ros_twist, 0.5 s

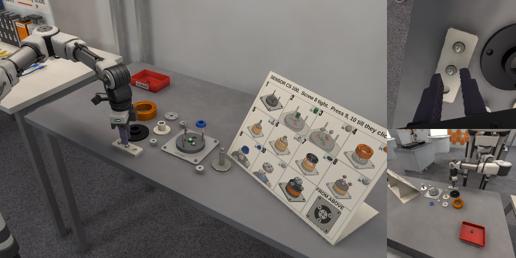R 542 -233 46, 1 0 -100, 86 51 1, 22. Base. Camera -76 -909 693, 69 46 -57, 55 -83 0

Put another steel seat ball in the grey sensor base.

twist: {linear: {x: 0.000, y: 0.000, z: -0.035}, angular: {x: 0.00, y: 0.00, z: 0.00}}
gripper: {position: 0.022}
cmd_vel: {linear: {x: 0.000, y: 0.000}, angular: {z: 0.000}}
